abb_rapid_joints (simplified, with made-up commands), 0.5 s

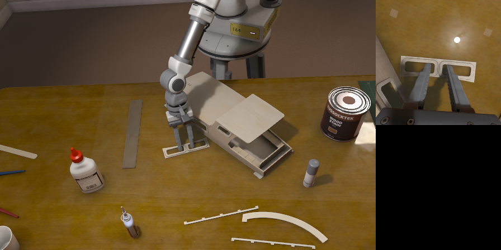R joints -22 58 -24 85 51 37 108, 625 100 15, 19 17 -97, 67 -74 0, 30. Torso joints 368. Camera 1225 525 942, -55 -37 -75, -46 88 -9
MoveAbsJ [-21.8,58.0,-24.5,84.6,51.2,37.5,107.7], v10, fine, tool0;
g_MoveTo 29.9;
Set_torso [368.4];

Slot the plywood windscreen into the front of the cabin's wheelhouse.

MoveAbsJ [-21.7,58.2,-24.4,84.5,51.2,37.3,107.6], v10, fine, tool0;
g_MoveTo 0.0;
